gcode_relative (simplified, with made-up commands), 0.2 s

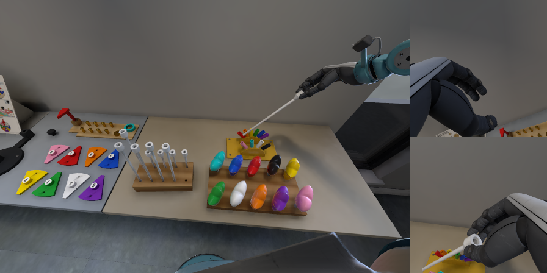R 479 -421 347, 20 57 -80, 86 -49 -14, 11, tips 15 33 124, 24 59 126, 7 59 125. L 507 300 656, 35 0 -94, -94 0 -35, 36, tips 15 -21 124, 24 -72 125, 7 -72 125. Base. Head -13 48. Camera 125 -18 624, 65 -15 -74, -23 -97 0

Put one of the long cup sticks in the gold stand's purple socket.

T1 G91 G1 X1.7 Y-46.4 Z-7.6 A2.5 B0.4 C-1.2 S0.0
T2 G91 G1 X0.0 Y0.0 Z0.0 A0.0 B0.0 C0.0 S35.5
